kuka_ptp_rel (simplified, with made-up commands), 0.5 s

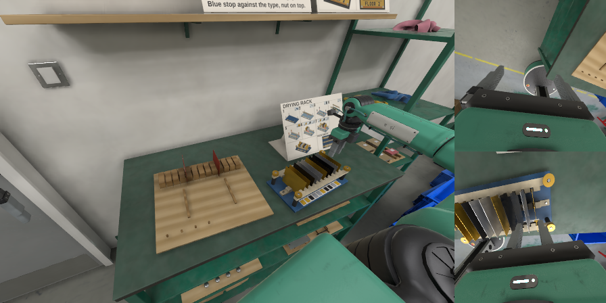R joints 103 100 -102 88 -92 90 -9, 383 -746 157, 1 0 -100, -5 -100 0, 34. L joints 99 55 -87 107 98 -98 53, 553 287 264, 0 0 -100, 0 -100 0, 110. Torso joints 620. Base. Head -32 38. Camera 127 -47 623, 67 -41 -62, -53 -85 0

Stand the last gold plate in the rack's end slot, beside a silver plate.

R: PTP_REL {A1 4.97, A2 6.61, A3 6.54, A4 15.54, A5 0.50, A6 12.18, A7 8.80}
R: GRIP(79.6)
L: PTP_REL {A1 -0.16, A2 -0.04, A3 -0.09, A4 -0.02, A5 -0.14, A6 0.16, A7 0.00}
SET_torso({t1 1.7})
